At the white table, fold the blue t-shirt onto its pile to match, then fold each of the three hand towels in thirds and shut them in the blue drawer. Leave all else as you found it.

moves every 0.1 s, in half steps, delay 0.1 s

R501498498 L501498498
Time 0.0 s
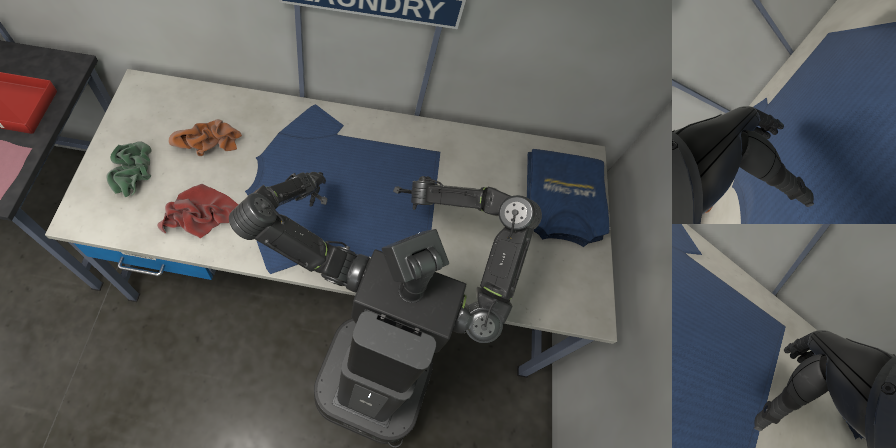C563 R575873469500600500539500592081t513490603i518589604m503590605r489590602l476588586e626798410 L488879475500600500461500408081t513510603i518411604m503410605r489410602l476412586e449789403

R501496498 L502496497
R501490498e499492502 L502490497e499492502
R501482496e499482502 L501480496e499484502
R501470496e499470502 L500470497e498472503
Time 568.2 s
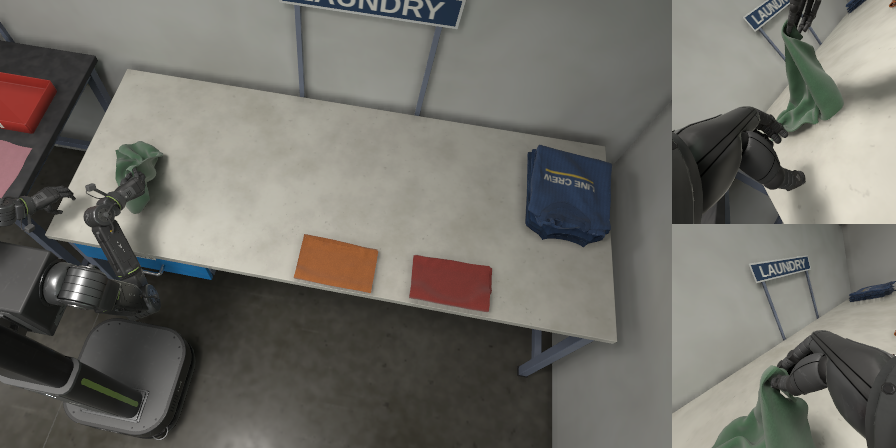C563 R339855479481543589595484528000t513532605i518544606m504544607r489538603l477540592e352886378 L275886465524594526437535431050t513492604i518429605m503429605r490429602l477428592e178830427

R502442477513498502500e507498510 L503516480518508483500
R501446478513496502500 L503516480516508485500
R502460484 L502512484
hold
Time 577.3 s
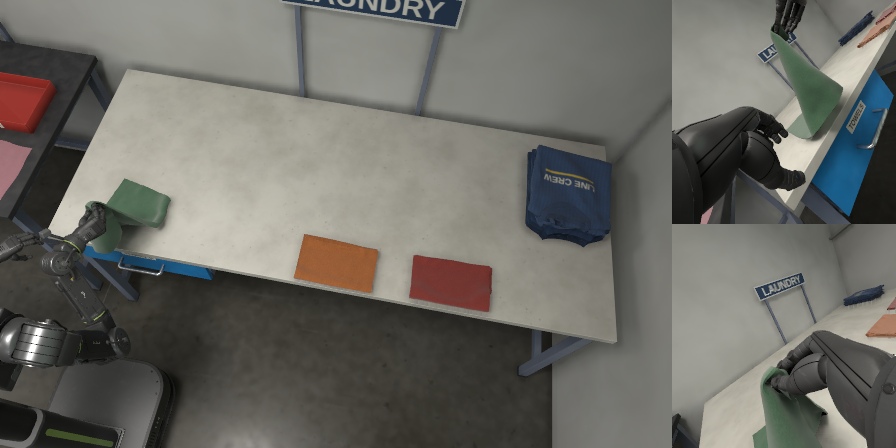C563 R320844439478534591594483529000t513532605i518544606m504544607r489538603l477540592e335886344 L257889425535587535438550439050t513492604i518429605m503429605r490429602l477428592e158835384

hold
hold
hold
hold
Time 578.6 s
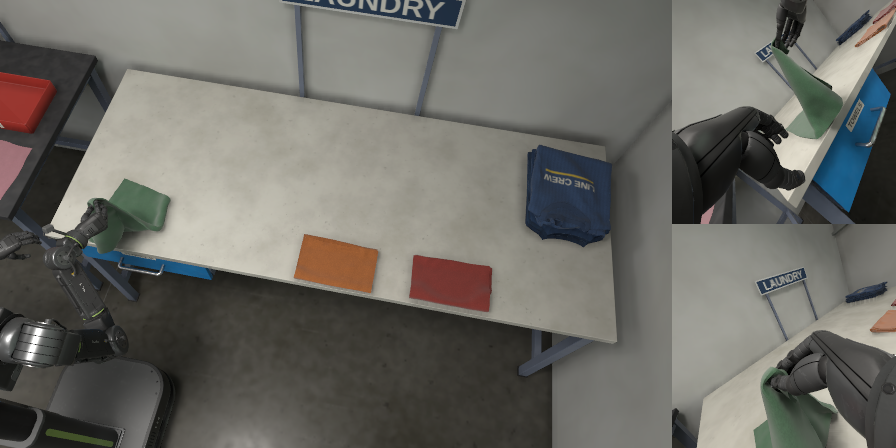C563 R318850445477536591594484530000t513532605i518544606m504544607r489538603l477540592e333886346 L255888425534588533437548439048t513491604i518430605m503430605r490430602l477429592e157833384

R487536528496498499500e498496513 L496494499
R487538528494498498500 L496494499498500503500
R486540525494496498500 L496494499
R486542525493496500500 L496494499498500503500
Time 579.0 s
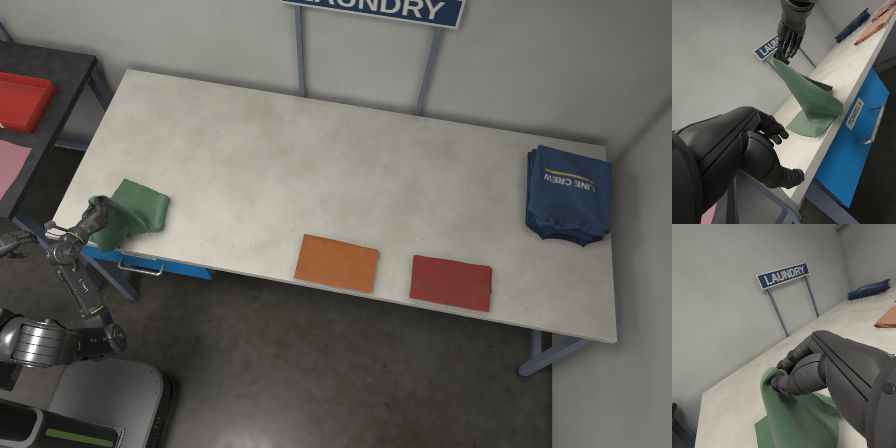C563 R315856450477538590594484531000t513532605i518544606m504544607r489538603l477540592e332885347 L254887426533589532436546438045t513490604i518432605m503431605r490431602l477430592e156832383

R485542524493496500500 L496494499
R483540522491496498500 L496494499
R483540522492496497500 L496494499499500502500
R485540524492496497500 L496492499498500503500
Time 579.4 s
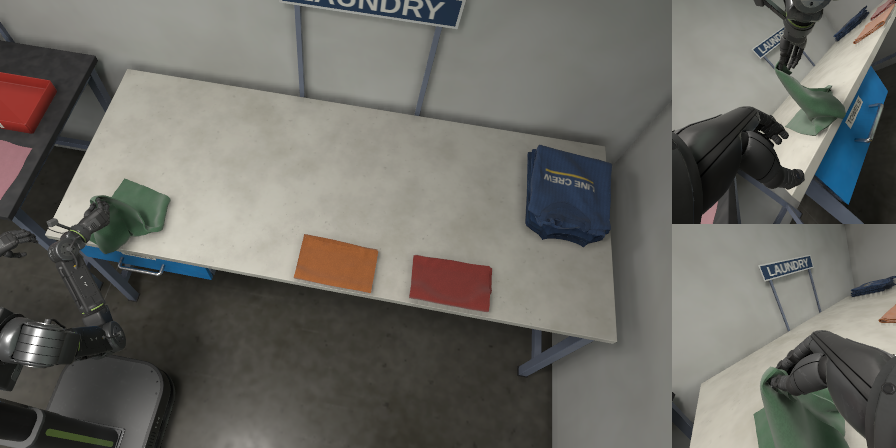C563 R312863455476542588593484533000t513532605i518544606m504544607r489538603l477540592e330885348 L253887426532590531436544438046t513490604i518432605m503431605r490431602l477430592e156830383

R486542522494496498500e502496514 L496492499
R486542522493496500500e513492520 L496494499498500503500
R483542522491496498500e522490527 L496494499
R483542522490496497500e517488528 L494494501498500503500
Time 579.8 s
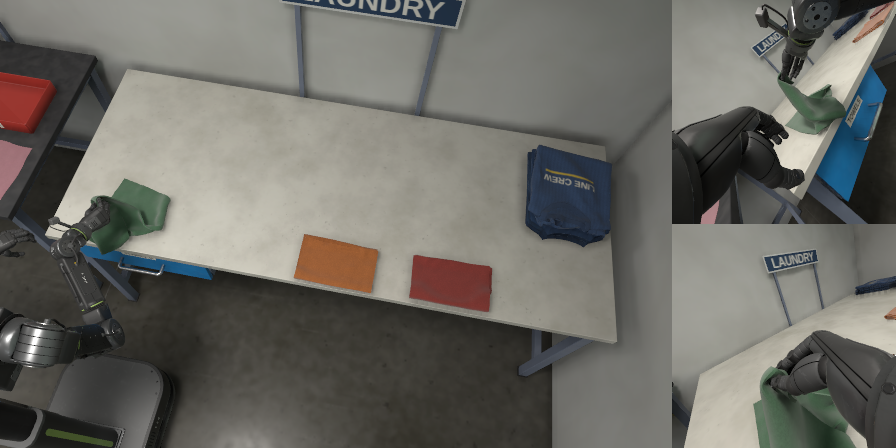C563 R310870459475546585592484536000t513532605i518544606m504544607r489538603l477540592e330885350 L252886426531590530435543437046t513490604i518432605m503431605r490431602l477430592e155829383

R483544522490496497500 L494492501
R483544522490496497500 L493492500498500503500
R483544522490496497500 L494492498498500503500
R483544522490496497500 L494492498498500503500
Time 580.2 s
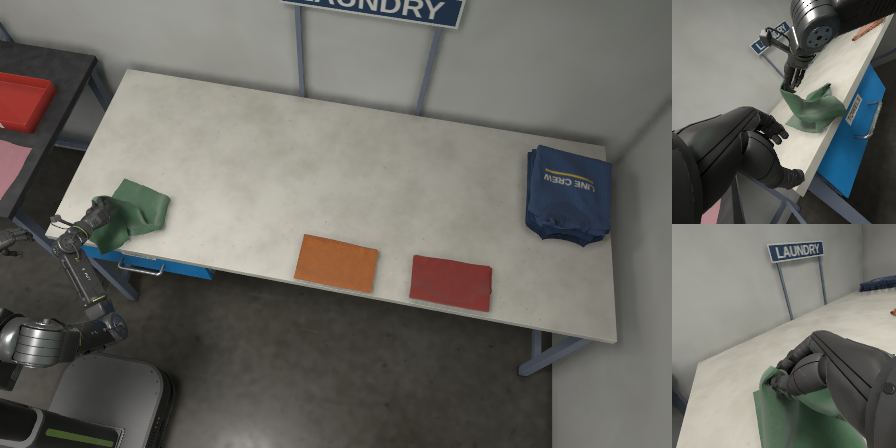C563 R307878463474551582591485538000t513532605i518544606m504544607r489538603l477540592e331883354 L251885426529591529435541437046t513490604i518432605m503431605r490431602l477430592e154827382

R484544521490496497500 L496494499496500502500
R483544520490496497500 L494494501498500503500
R483542520488496496500e501488528 L493492500498500503500
R483542520488494493500e512484534 L493490500498500503500
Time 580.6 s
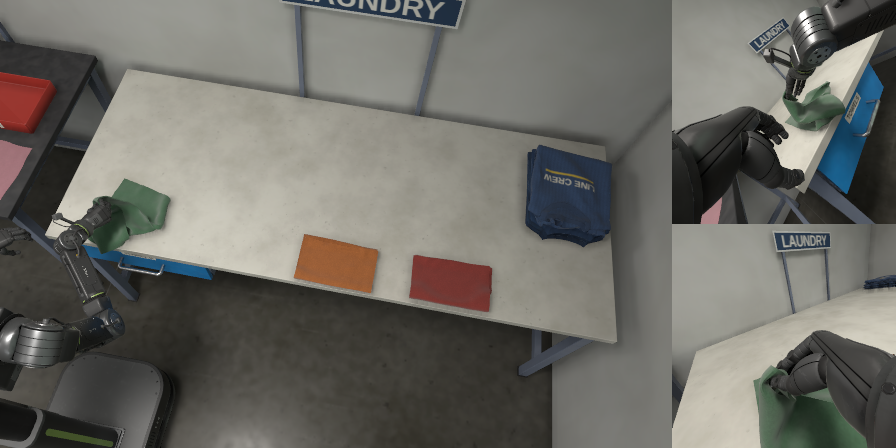C563 R304885466473556579590486541000t513532605i518544606m504544607r489538603l477540592e329882357 L250884426528592527434539436046t513490604i518432605m503431605r490431602l477430592e154826382

R484542518488494493500e514482535 L493490500496500505500
R486544519488492493500 L493490500
R484544518488492493500 L493490500496500505500
R485540516488494493500 L493492500
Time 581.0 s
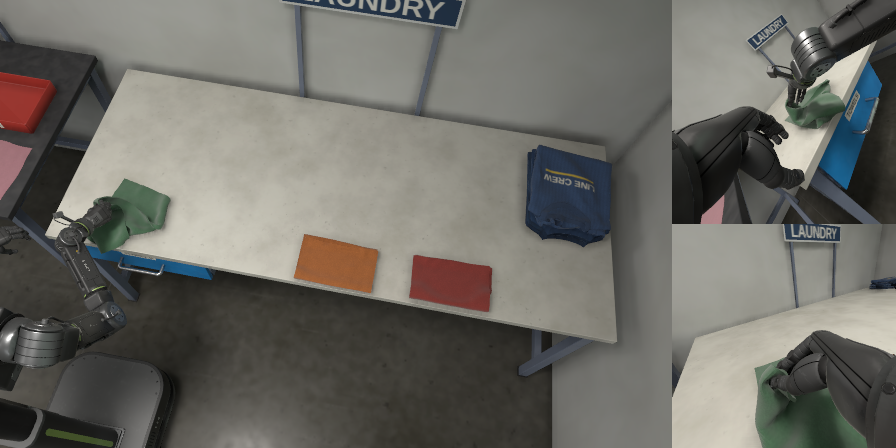C563 R301892470473562574588485545000t513532605i518544606m504544607r489538603l477540592e330880362 L248883427526593526433536435046t513490604i518432605m503431605r490431602l477430592e153824382

R490530510490496493500 L494494501
L496496499499500502500
hold
hold
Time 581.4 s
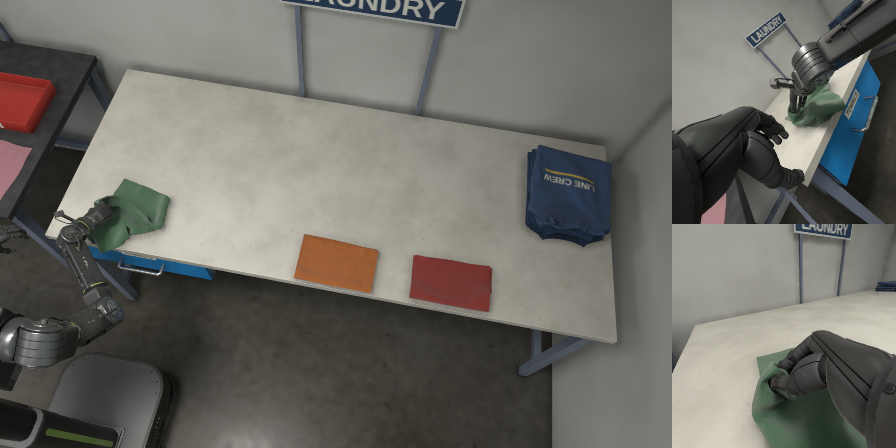C563 R299898472474567570586484548000t513532605i518544606m504544607r489538603l477540592e328878365 L247882427525594524433535435046t513490604i518432605m503431605r490431602l477430592e153823381

L502498497
hold
Rt502524490i498486494m500492496r500501500l499501500
Rt501513495i499494497m500498497r500507500l499504500
R501498498t500500498i499504499m500506498r500509500l499509500
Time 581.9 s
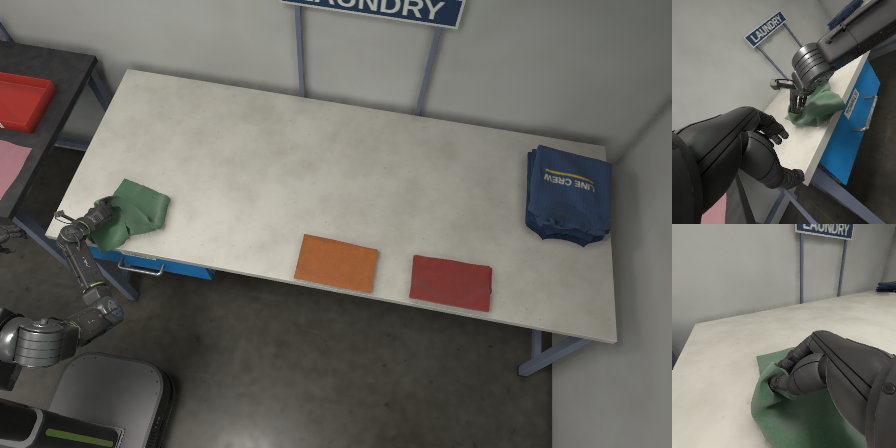C563 R299898472474567569586484548000t513532605i518544606m503544607r489538602l477540592e328878365 L247882427524594524433534435046t513490604i518432605m503431605r490431602l477430592e153823381

Rt499495499i499509500m500507499r500510500l500510500
Ri500507499m500506499r500507500
Rt500495500r500506500l500506500
Rt500498500i500501500m500501500l500504500
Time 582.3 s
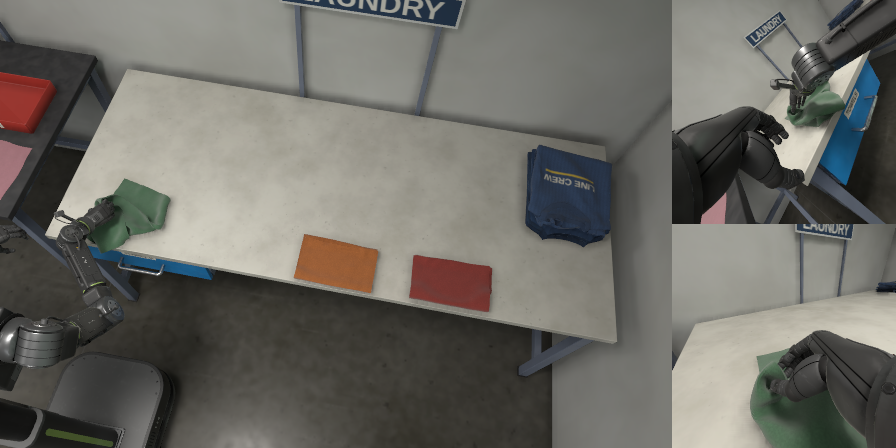C563 R299898472474567569586484548012t512527604i518552605m503552605r489550602l477551592e328878365 L247882427524594524433534435046t513490604i518432605m503431605r490431602l477430592e153823381

Ri500499500
Rt500496500i500503500m500503500r500504500l500505500
hold
Rm500503500
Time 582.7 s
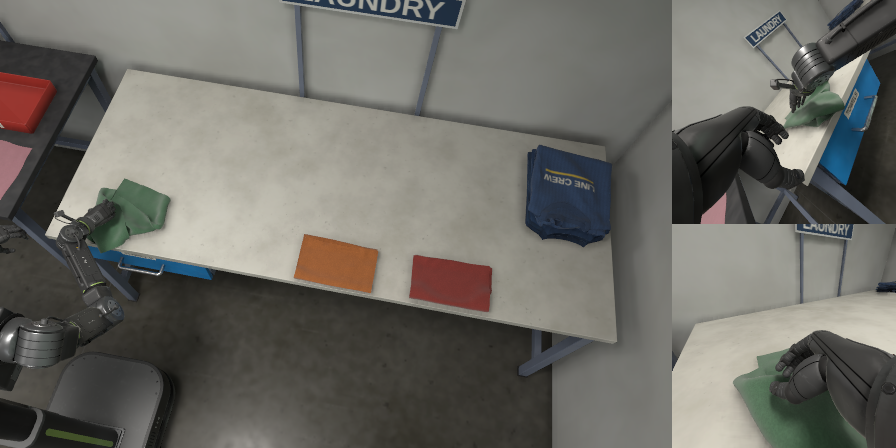C563 R299898472474567569586484548016t512525604i518554605m503554605r489554602l476556592e328878365 L247882427524594524433534435046t513490604i518432605m503431605r490431602l477430592e153823381

hold
R501498496t500496500i500504500m500505500r500505500l500504500
R502494494
R503490490t500495500i500505500m500505500r500505500l500505500
R505486486t500495500i500505500m500504500r500504500l500505500
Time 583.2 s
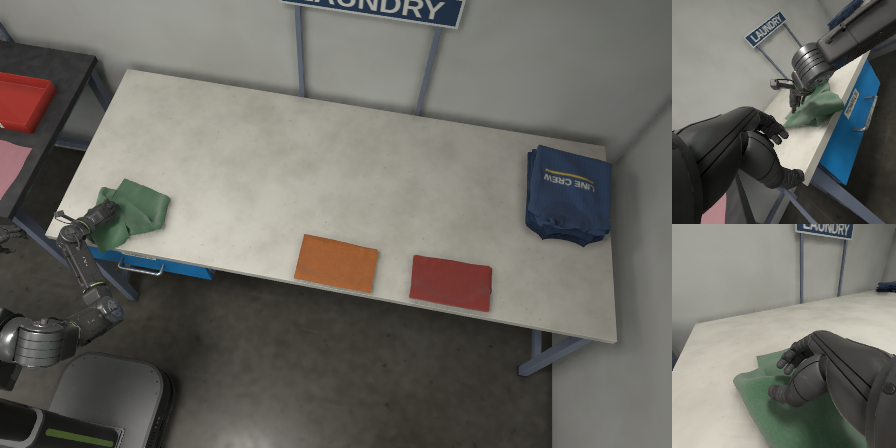C563 R299898472474567569586484548026t512520604i518558605m503559605r489559602l476561592e328878365 L247882427524594524433534435046t513490604i518432605m503431605r490431602l477430592e153823381

R508482479t500495500i500505500m500504500r500504500l500505500
R512476474t500494500i500505500m500505500r500505500l500505500
R515464466i500504500m500504500r500504500
R516450459t500495500i500504500m500505500r500505500l501504500
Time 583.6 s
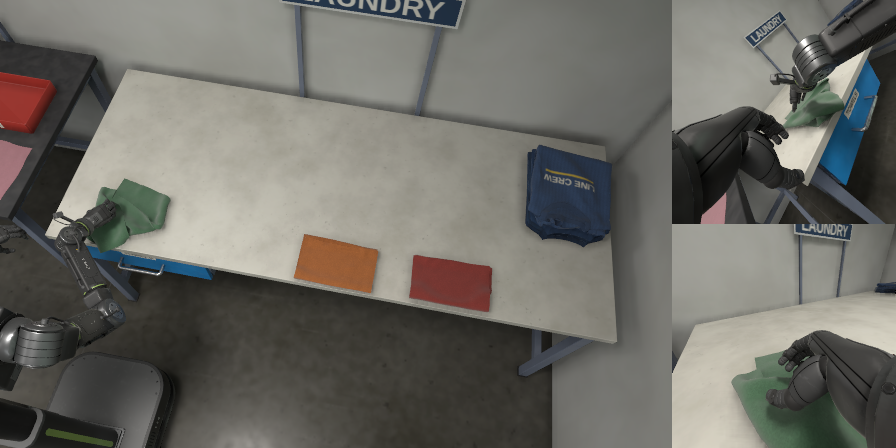C563 R299896469474567569586484548037t512515604i518564605m503564605r489564602l476567592e330879363 L247882427524594524433534435046t513490604i518432605m503431605r490431602l477430592e153823381

R520436453e530506480
R526426452
R526436459
R518458473
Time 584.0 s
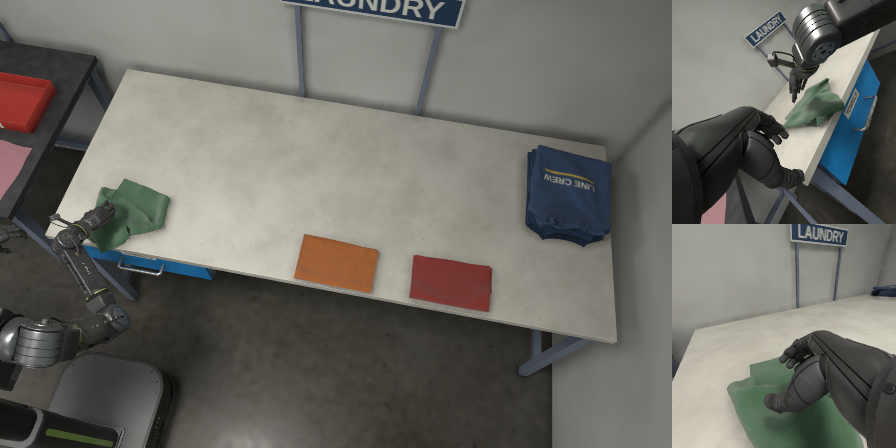C563 R302887463474567569586484548046t512510604i518568605m503569605r489569602l477571592e334881359 L247882427524594524433534435046t513490604i518432605m503431605r490431602l477430592e153823381

hold
hold
hold
hold
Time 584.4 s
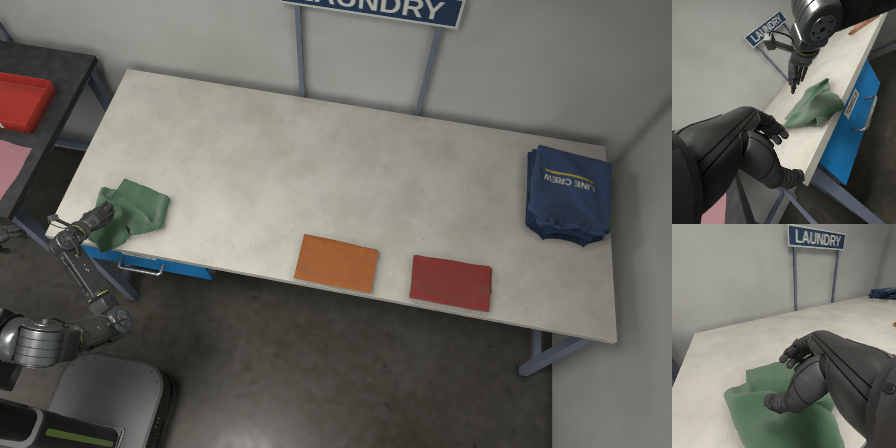C563 R304882460474567569586484548046t512510604i518568605m503569605r489569602l477571592e336881358 L247882427524594524433534435046t513490604i518432605m503431605r490431602l477430592e153823381

hold
hold
R502498497
R504498498
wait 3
R506498492502488491500 L506500502499498502500
R509498484503478482500 L508500506498496503500
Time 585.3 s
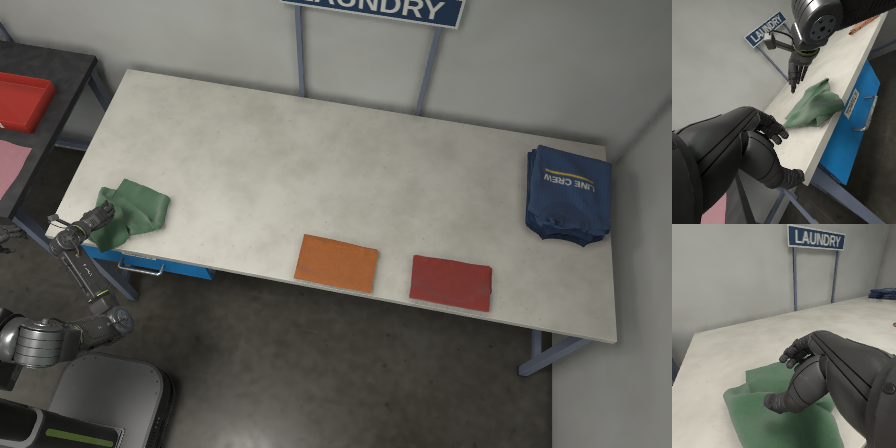C563 R305882460474567569586484548046t512510604i518568605m503569605r489569602l477571592e336881358 L247882427524594524433534435046t513490604i518432605m503431605r490431602l477430592e153823381

R513496480502470474500 L513500510496492502500
R516496479503468472500 L514500511496492502500
R516496479503466470500 L514500511495490504500
R516498479503466470500e572480487 L513500512496490505500
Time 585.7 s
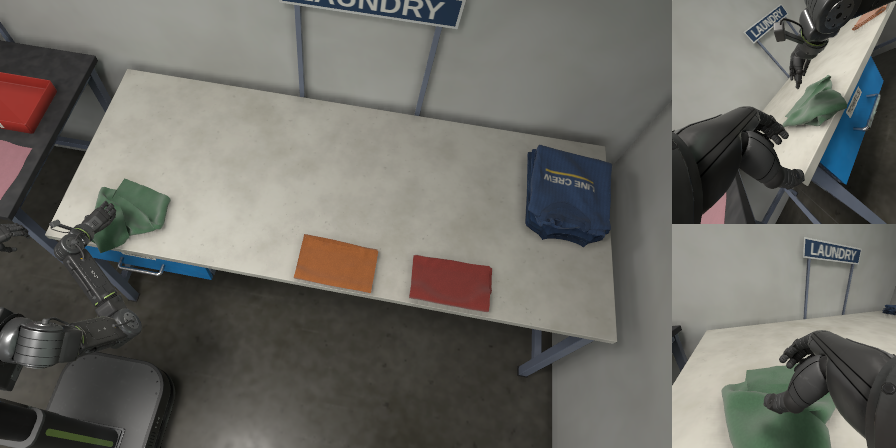C563 R306881457472569567577474559046t512510604i518568605m503569605r489569602l477571592e343880356 L248882428523595523434532432046t513490604i518432605m503431605r490431602l477430592e154824383

R516498479503464470500 L513500512496492505500
R516496479504466471500 L513500512498492503500
R516496479503464470500 L513500512498492503500
R514496478503466470500 L513500512498490503500
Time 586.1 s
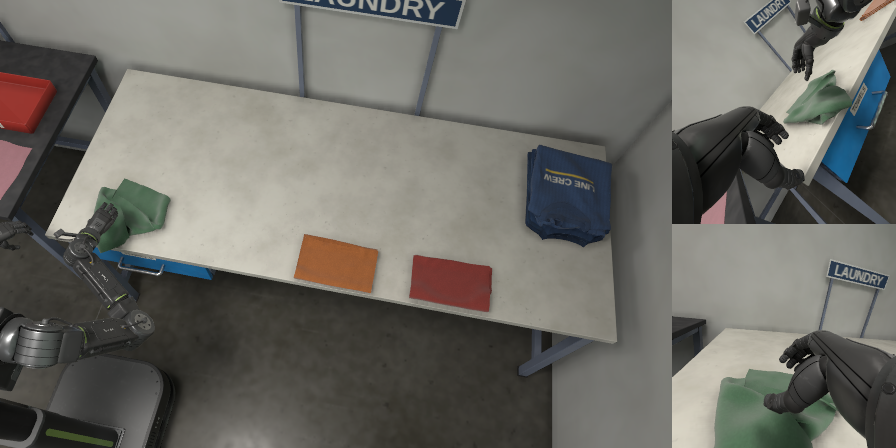C563 R308881454472573563559461571046t512510604i518568605m503569605r489569602l477571592e355877354 L250883431519596522437529428046t513490604i518432605m503431605r490431602l477430592e157825387

R514496478503466470500 L513500512496490505500
R514496478504466471500 L514500511496490505500
R516498479504466471500 L514500511496492505500
R516498479502466471500 L514502511495492504500
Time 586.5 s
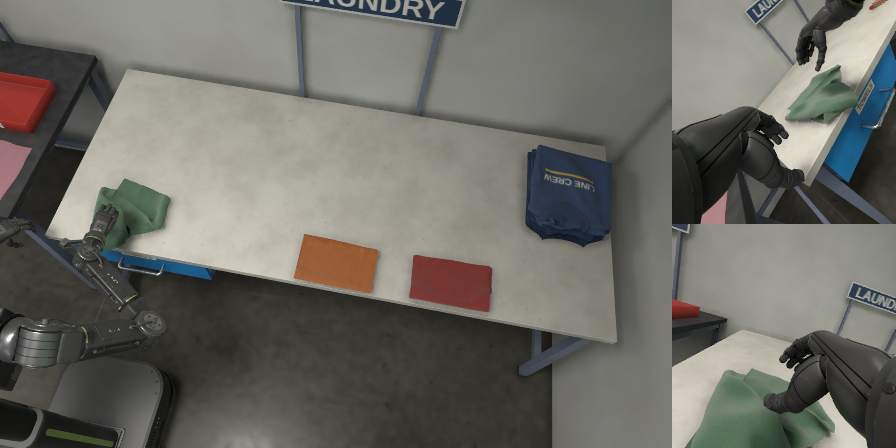C563 R311881451474576559537452579046t512510604i518568605m503569605r489569602l477571592e365872352 L252883433516596521440526424046t513490604i518432605m503431605r490431602l477430592e159826391

R517498478496466472500 L514502515495490504500
R518498479490468473500 L516502519494488505500
R520498477486470475500 L517500520491488506500e531498536
R520500477484472475500 L519500522491488506500e532496537
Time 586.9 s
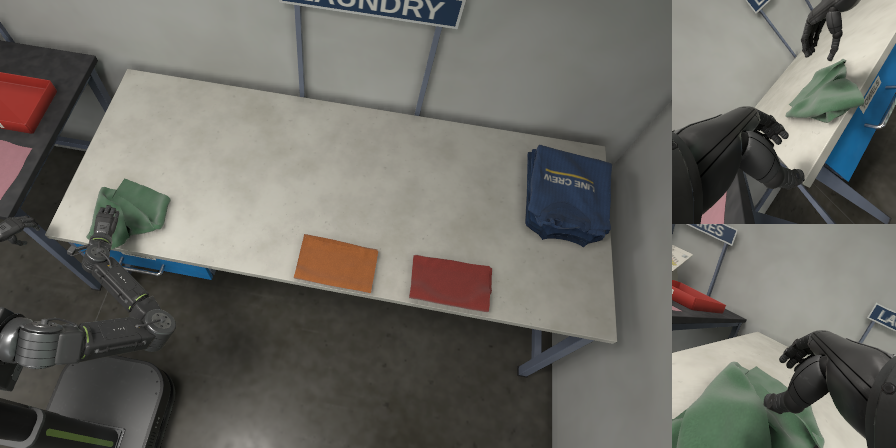C563 R313881448476581554514448584046t512510604i518568605m503569605r489569602l477571592e374865351 L254883436513597519444523420046t513490604i518432605m503431605r490431602l477430592e163827395

R520500477484472475500 L519502522491488506500
R520500477484472475500 L520502520492488507500
R520498477484472475500 L517502520492486507500
R520500477484472475500e538436513 L518500519491486506500
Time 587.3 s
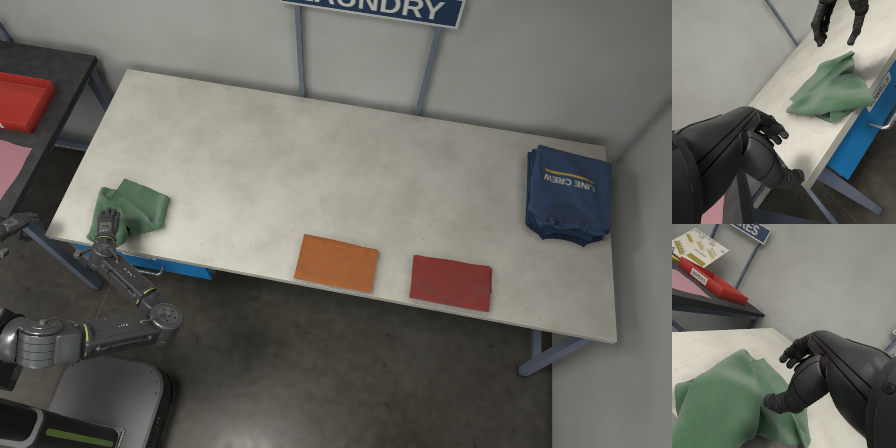C563 R317882444481589542491456589046t512510604i518568605m503569605r489569602l477571592e383854353 L257884440508599514449516415046t513490604i518432605m503431605r490431602l477430592e169827402

R520500477484472475500 L517500520491486506500
R520500477482476477500 L519500522491488506500
R513502480479492482500 L519502522491488506500
R504504481474510488500 L520502520492486504500
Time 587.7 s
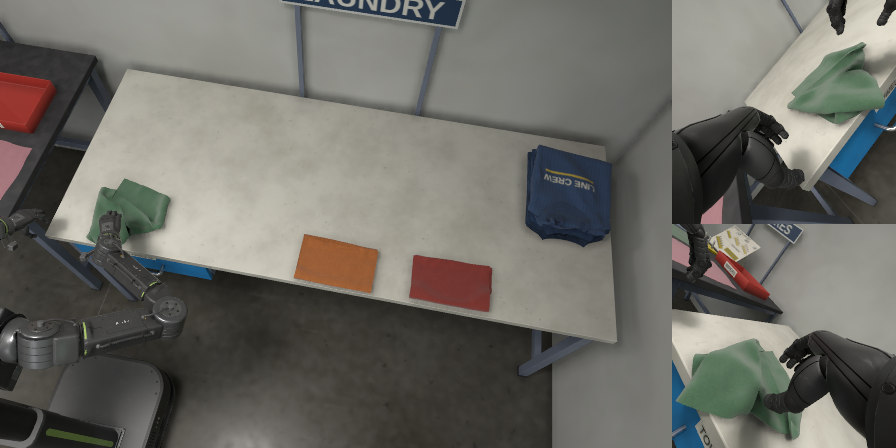C563 R320882441487594533474465590046t512510604i518568605m503569605r489569602l477571592e387846354 L259884443505599509455511411046t513490604i518432605m503431605r490431602l477430592e173827405

R498508483472524494500 L521502518493484502500
R495508486471532496500 L518502519493484502500
R494510488471534496500 L518502519495484504500
R495510486472534494500 L520502517493484502500
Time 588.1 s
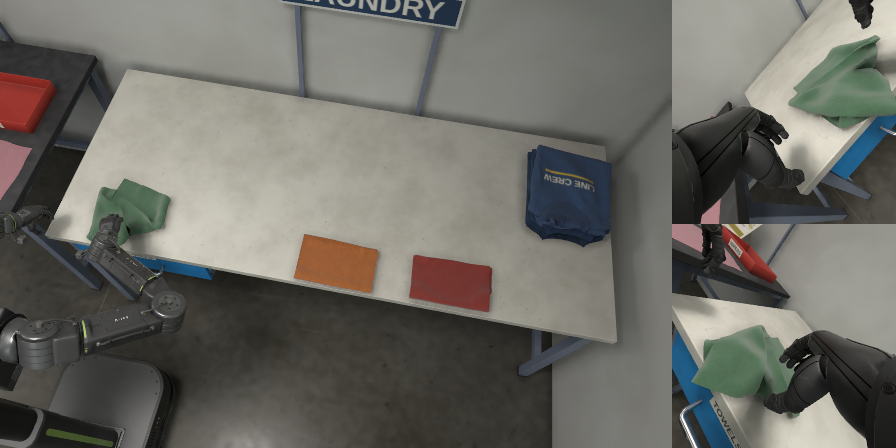C563 R321883438494598520481480596046t512510604i518568605m503569605r489569602l477571592e386845358 L263885446502600505462506408046t513490604i518432605m503431605r490431602l477430592e179828409

R495510486472534494500 L521502518493484502500
R495508486474532495500e474500541 L520502517493486502500
R496506489480524497500e482494534 L516500512496490502500
R498502493
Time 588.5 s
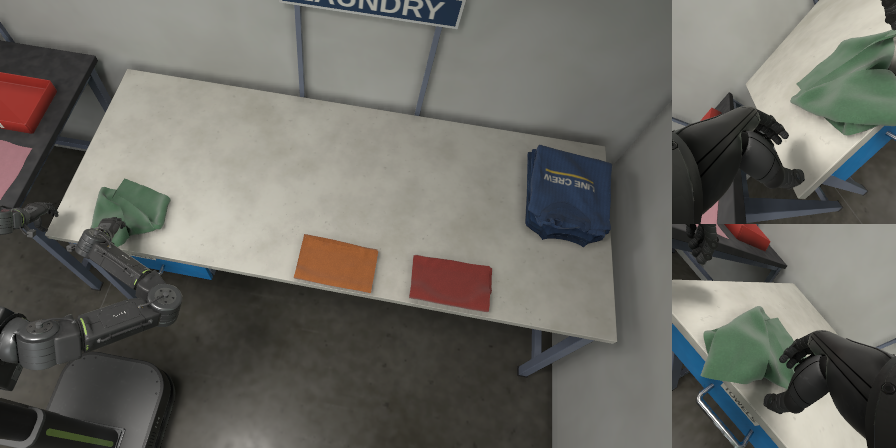C563 R320885435499600505499495600046t512510604i518568605m503569605r489569602l477571592e382847364 L266886449501600501470501405046t513490604i518432605m503431605r490431602l477430592e184829412

hold
hold
hold
hold
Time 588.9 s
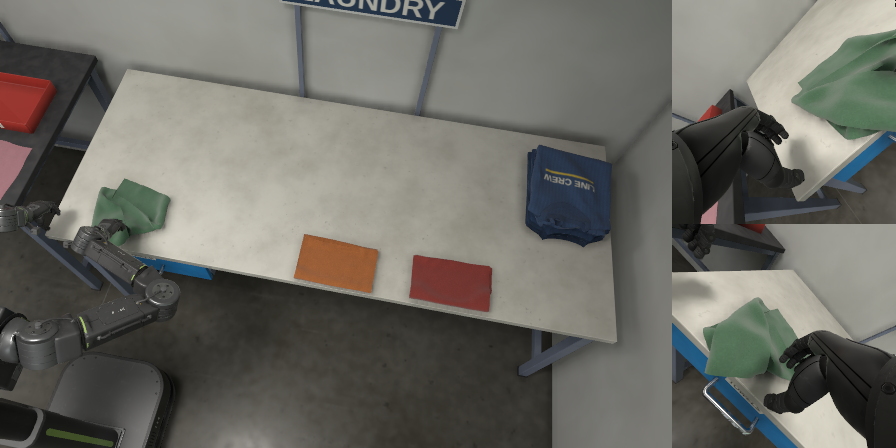C563 R320886435500600500505500600046t512510604i518568605m503569605r489569602l477571592e380846366 L267886450500600500472500404046t513490604i518432605m503431605r490431602l477430592e186829413

hold
L498500499
R498500499 L497500498
hold
L497500498
hold
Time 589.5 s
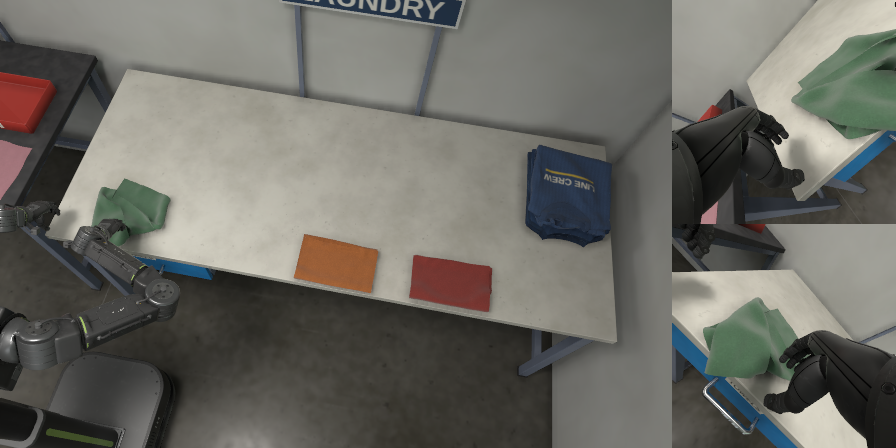C563 R320886435500600500505500600046t512510604i518568605m503569605r489569602l477571592e380846366 L266886450500600500472500404046t513490604i518432605m503431605r490431602l477430592e186829413

hold
hold
B503498500
B511493500
B522486500
